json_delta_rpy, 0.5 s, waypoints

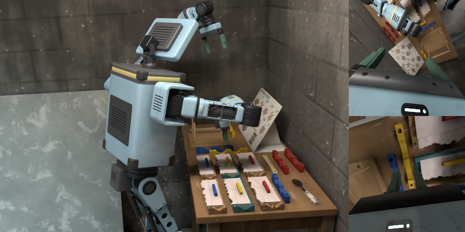R 400 -134 99, 12 -7 -99, -50 -87 0, 33. L 383 -82 589, 14 -25 -96, -13 96 -26, 110. Base. Camera -819 -1577 877, 50 81 -32, 84 -54 -5

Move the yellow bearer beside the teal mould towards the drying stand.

{"right": {"position": {"x": 12.9, "y": -4.7, "z": -69.5}, "rotation": {"roll": 0.0, "pitch": 0.1, "yaw": -1.0}}, "left": {"position": {"x": -0.2, "y": 0.2, "z": 0.3}}}
